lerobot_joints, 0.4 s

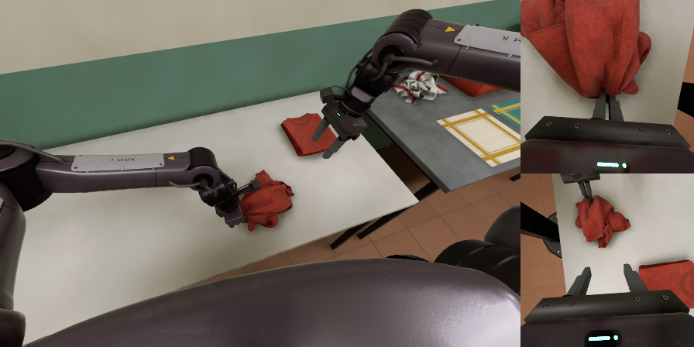R joints 125 62 -126 105 -69 30 38, 462 -264 211, -4 34 -94, 99 10 0, 60. L joints 82 24 -110 107 -57 -13 85, 378 -3 18, 3 -21 -98, -99 -10 0, 5. Torso joints 738. Base. Head -11 56. Camera 125 -16 637, 54 -11 -83, -20 -98 0
{"right_j1.pos": 124.7, "right_j2.pos": 62.2, "right_j3.pos": -126.0, "right_j4.pos": 104.9, "right_j5.pos": -69.2, "right_j6.pos": 29.8, "right_j7.pos": 37.6, "right_grip.pos": 55, "left_j1.pos": 82.1, "left_j2.pos": 23.5, "left_j3.pos": -109.6, "left_j4.pos": 106.7, "left_j5.pos": -57.2, "left_j6.pos": -13.0, "left_j7.pos": 85.1, "left_grip.pos": 5, "t1.pos": 737.9, "forward.pos": 0.0, "left.pos": 0.0, "turn_left.pos": 0.0, "pan.pos": -11.4, "tilt.pos": 56.1}

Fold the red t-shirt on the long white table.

{"right_j1.pos": 124.7, "right_j2.pos": 62.2, "right_j3.pos": -126.0, "right_j4.pos": 105.0, "right_j5.pos": -69.3, "right_j6.pos": 29.8, "right_j7.pos": 37.6, "right_grip.pos": 55, "left_j1.pos": 83.9, "left_j2.pos": 29.9, "left_j3.pos": -108.4, "left_j4.pos": 113.2, "left_j5.pos": -56.2, "left_j6.pos": -14.0, "left_j7.pos": 84.1, "left_grip.pos": 0, "t1.pos": 738.0, "forward.pos": 0.1, "left.pos": 0.3, "turn_left.pos": 0.0, "pan.pos": -11.4, "tilt.pos": 56.1}
